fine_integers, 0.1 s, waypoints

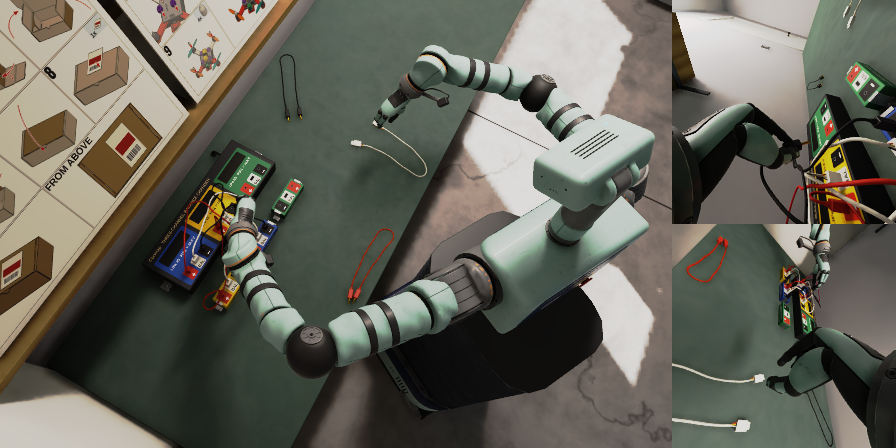R 522 41 144, 9 0 -100, 0 100 0, 10, tips 12 23 105, 13 56 106, 6 36 62. L 502 487 141, 60 8 -80, -62 68 -40, 1, tips 14 -30 104, 13 -49 106, 6 -38 52. Base. Camera -11 638 1333, 28 -26 -93, -53 -85 8
52231,4146,14352,-48,30499,10,1020,1247,2311,10456,1268,5552,10572,551,3629,6241,50168,48681,14097,-10389,22829,-2386,125,1369,-2952,10394,1334,-4862,10554,572,-3812,5223,0,0,0

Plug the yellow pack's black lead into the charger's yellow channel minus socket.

52280,4108,14390,-36,30551,2,1130,1196,2275,10524,1261,5564,10575,545,3621,6222,52266,48575,13194,-8481,23297,-42,36,1560,-4638,9802,1621,-3169,9856,568,-3815,5216,-5,-15,-7
